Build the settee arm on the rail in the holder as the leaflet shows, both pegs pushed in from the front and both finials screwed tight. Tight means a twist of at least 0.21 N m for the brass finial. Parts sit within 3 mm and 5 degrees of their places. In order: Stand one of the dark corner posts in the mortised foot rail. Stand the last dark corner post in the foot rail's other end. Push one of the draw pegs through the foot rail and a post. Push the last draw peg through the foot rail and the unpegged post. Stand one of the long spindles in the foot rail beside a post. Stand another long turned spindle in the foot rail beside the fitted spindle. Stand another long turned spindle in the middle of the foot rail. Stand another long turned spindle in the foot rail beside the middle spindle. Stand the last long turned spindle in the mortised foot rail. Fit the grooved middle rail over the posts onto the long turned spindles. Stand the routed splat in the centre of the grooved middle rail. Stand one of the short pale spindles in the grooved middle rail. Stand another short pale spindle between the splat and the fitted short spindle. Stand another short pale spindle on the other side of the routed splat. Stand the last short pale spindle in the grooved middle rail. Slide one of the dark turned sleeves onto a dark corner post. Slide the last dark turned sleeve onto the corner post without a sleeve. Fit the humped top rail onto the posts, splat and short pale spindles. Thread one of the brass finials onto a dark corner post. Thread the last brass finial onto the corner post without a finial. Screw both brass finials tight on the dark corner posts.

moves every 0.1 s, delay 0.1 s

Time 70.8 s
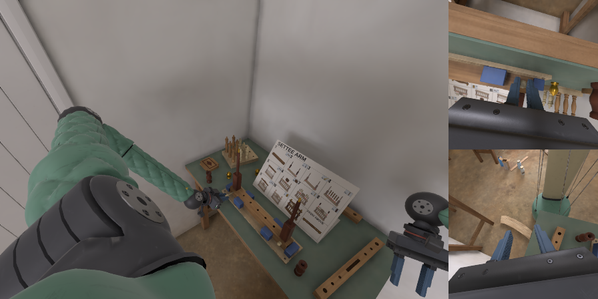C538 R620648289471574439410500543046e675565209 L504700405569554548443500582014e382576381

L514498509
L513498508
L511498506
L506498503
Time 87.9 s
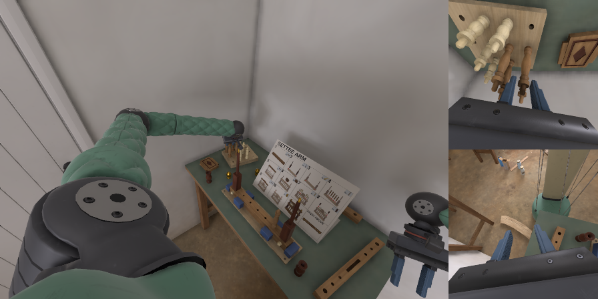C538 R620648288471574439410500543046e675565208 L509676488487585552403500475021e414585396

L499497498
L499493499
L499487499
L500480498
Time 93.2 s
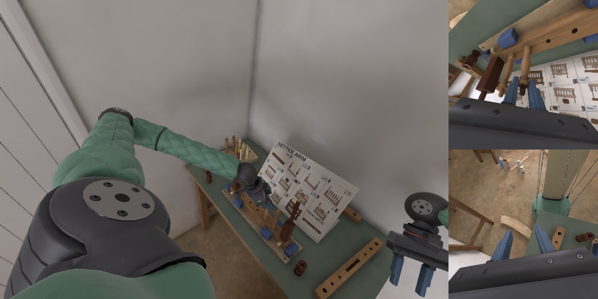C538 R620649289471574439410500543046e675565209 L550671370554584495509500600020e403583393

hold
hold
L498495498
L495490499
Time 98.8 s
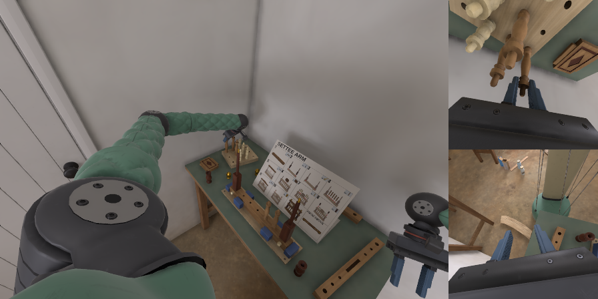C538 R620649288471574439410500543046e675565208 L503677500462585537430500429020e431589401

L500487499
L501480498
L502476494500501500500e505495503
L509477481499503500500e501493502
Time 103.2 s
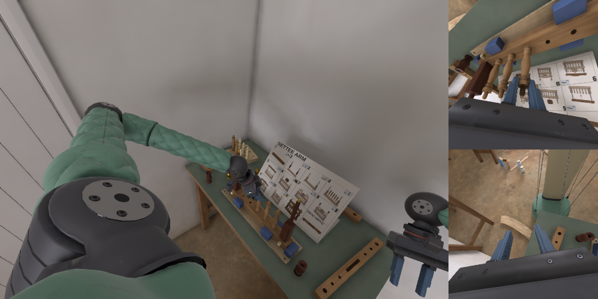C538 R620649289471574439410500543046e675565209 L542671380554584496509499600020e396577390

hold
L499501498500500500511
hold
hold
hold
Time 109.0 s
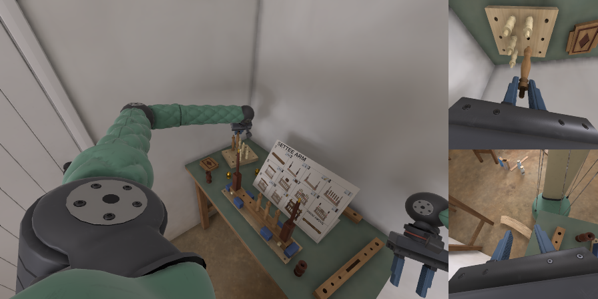C538 R620648288471574439410500543046e675565208 L521653488490586551401498484020e418581399

L515475463492523502500
L524488456492525502500
L530496454493524502500e508501503
L535500452494524501500e511502504
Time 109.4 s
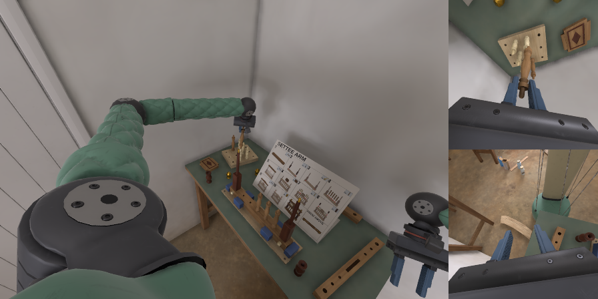C538 R620648288471574439410500543046e675565208 L529644473502591542402495517020e413576398

L535499451494525500500e512503504
L534499451495525499500
L534499450496525499500
L534499450496525498500
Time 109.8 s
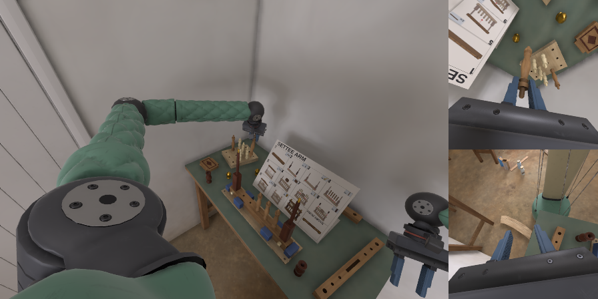C538 R620649288471574439410500543046e675565208 L545645451517593531416497555020e414576398

L533499451497525498500
L530500449498526497500e511507503
L524502448499527496500e507504502
L510505448500528495500
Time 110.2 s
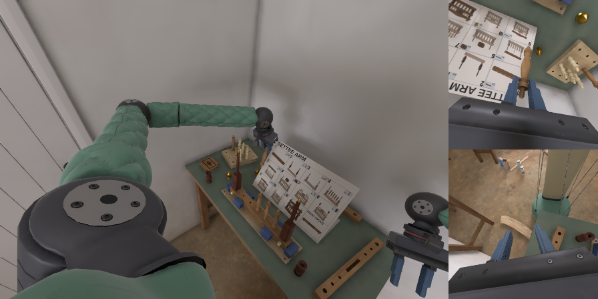C538 R620648288471574439410500543046e675565208 L556645433528594521438501579020e416578399

L497509447500530494500
L482512451501528493500
L472514456502526493500
L466515458502524493500
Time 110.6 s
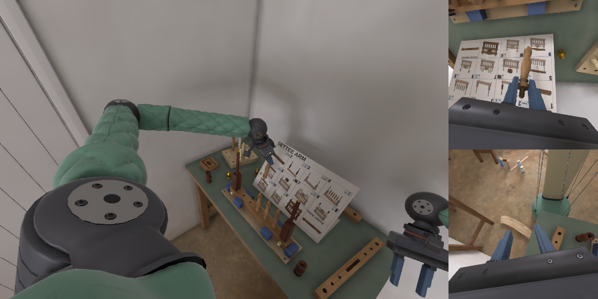C538 R619648288471574439410500543046e675565208 L554649412542590508475503597020e408576396

L464516458503522493500
L465515461502517494500
L467516464502513495500
L476516474501507497500
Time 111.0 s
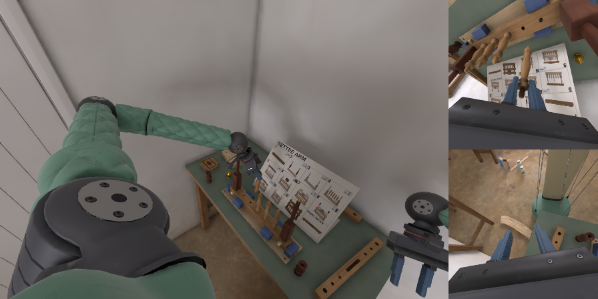C538 R620648288471574439410500543046e675565209 L540656396551586497504501600020e393571389

L486517484500503499500
L494514493500501500500
L498510497
L500504499
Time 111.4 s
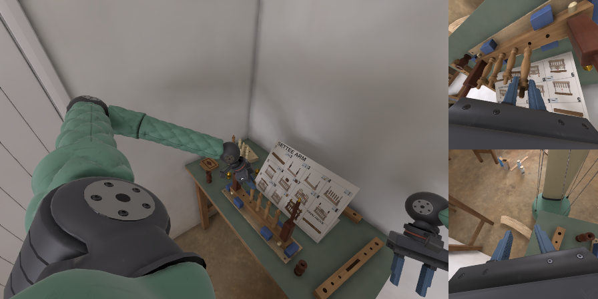C538 R620648289471574439410500543046e675565209 L534664390553585495509500600020e388570386

hold
hold
hold
L499502499
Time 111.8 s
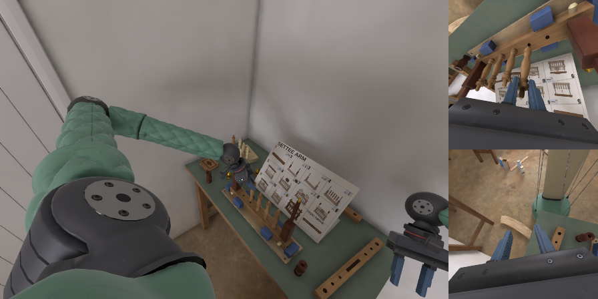C538 R620648288471574439410500543046e675565209 L534664390553585495509500600020e388570386

L499507500500500501500
L499510500
L500511499
L500511498
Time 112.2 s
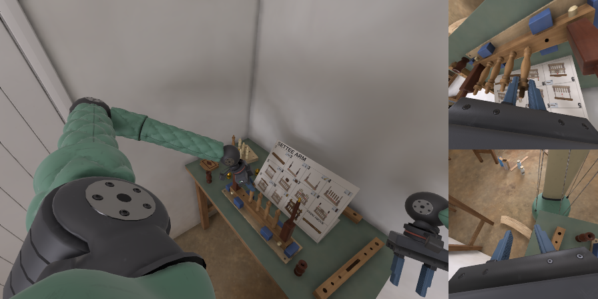C538 R620648289471574439410500543046e675565209 L534668391552585495509500600020e389571387

L499511499
L499506499500500500500
hold
hold
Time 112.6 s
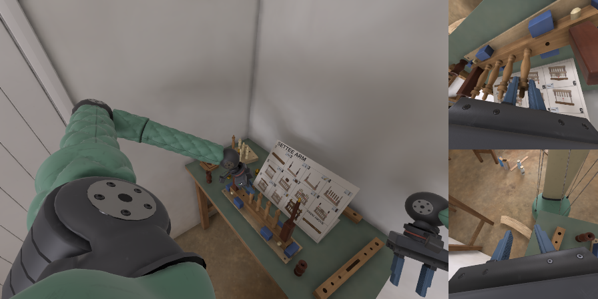C538 R620648289471574439410500543046e675565209 L534671391553585495509500600020e390573387

hold
L500501499500500501511
hold
hold
hold
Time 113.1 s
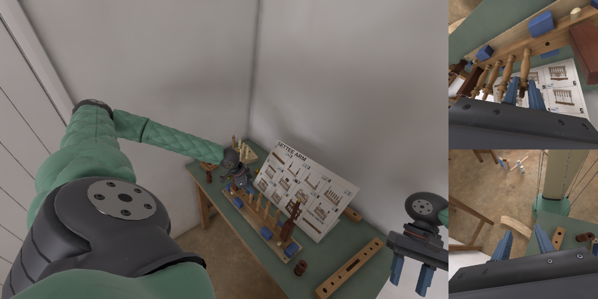C538 R620648289471574439410500543046e675565209 L534671391552585495509500600024e390573387

hold
hold
L498495498
L495490499
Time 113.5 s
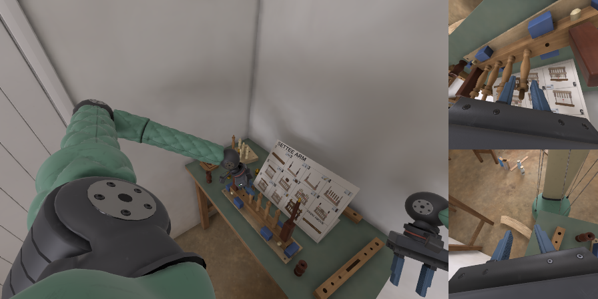C538 R620648288471574439410500543046e675565209 L534672391552585495509500600031e390573387

L490483500
L485477499
L476477496
L465482491500499500500
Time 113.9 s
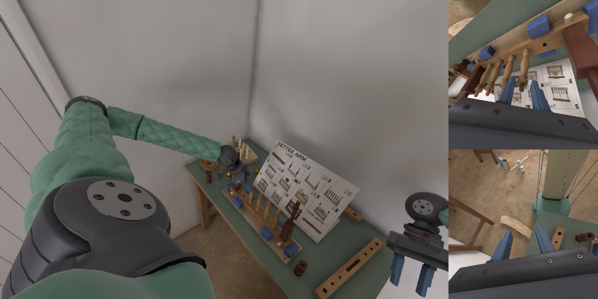C538 R620648288471574439410500543046e675565209 L530666391552585495509500600031e385568385

L455489487500496501500
L449495485499492502500
L450499495499488502507
L455499513500483503500e481479482
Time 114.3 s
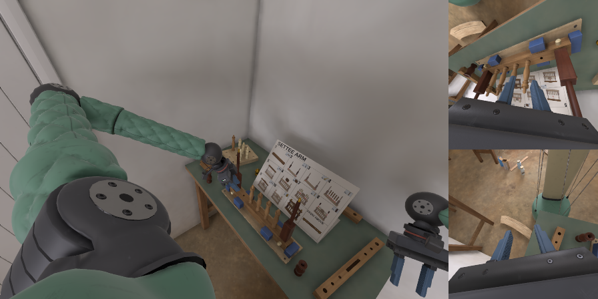C538 R620648289471574439410500543046e675565209 L513661387551586498503500600031e373555376

L470500532500481503500e491492491
L489500547500483502500e503507503
L502501555500485502500
L508499556500486501500
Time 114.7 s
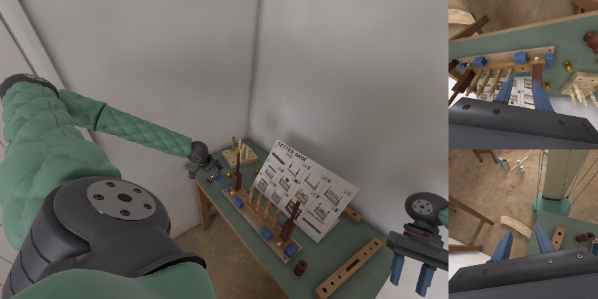C538 R621648289471574439410500543046e676565210 L500662400547588510478501598038e368549371

L508498556501486501500
L508498555501487500500
L508498555501487500500
L508498556501486500500
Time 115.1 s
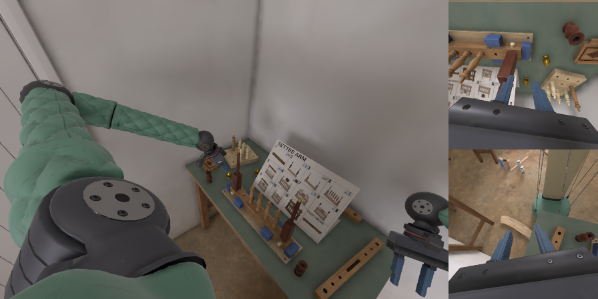C538 R620648288471574439410500543046e675565208 L504662426543588520458501591038e375556377

L508498556502486500500
L509498556502486499500
L509499556502487499500
L508498557502487499500
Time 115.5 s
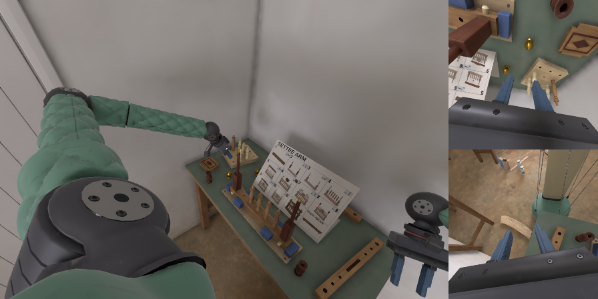C538 R620648289471574439410500543046e675565209 L507662447539588528443500582038e380562382

L508498555502486499500
L508498554503486499500e533520519
L508497555503487498500
L509496557503489498500
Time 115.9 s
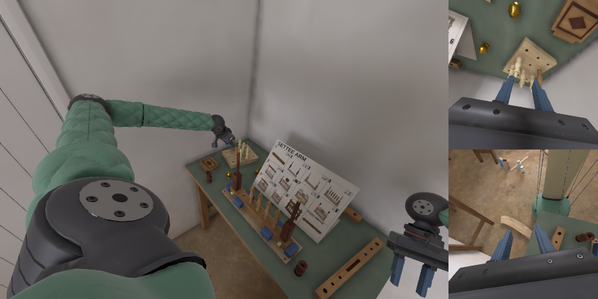C538 R620648288471574439410500543046e675565208 L511663474534586538426499567038e393570389

L508499552502491499500
L507500548502494499500
L504503537501496499500
L500507520501498500500
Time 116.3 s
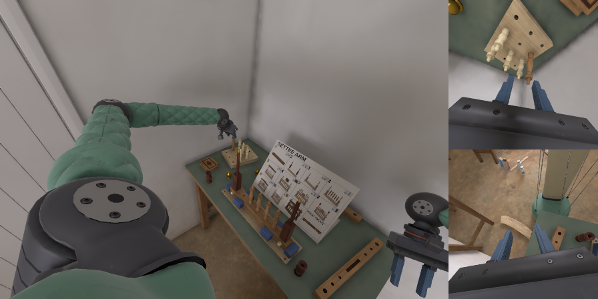C538 R620649288471574439410500543046e675565208 L513663494531585543419500559038e402576393

L498507507
hold
hold
hold
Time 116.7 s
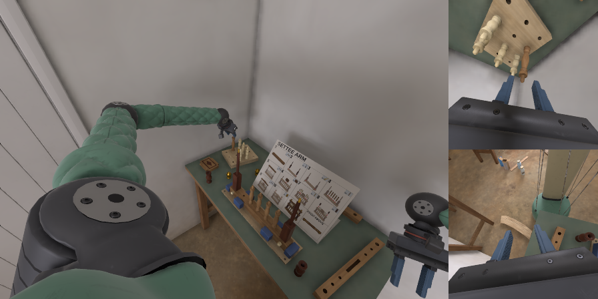C538 R620648288471574439410500543046e675565208 L513666500531585543418500558038e406578394

hold
L503505502
L505511506
L507518509
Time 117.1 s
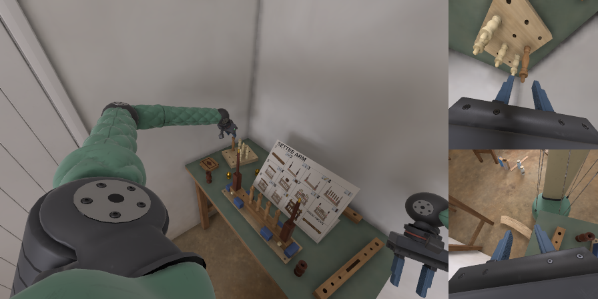C538 R620649288471574439410500543046e675565208 L514668501531585544418500558038e409580395

L507519510
L507516507e526515507
L504509504e521510506
L502502501
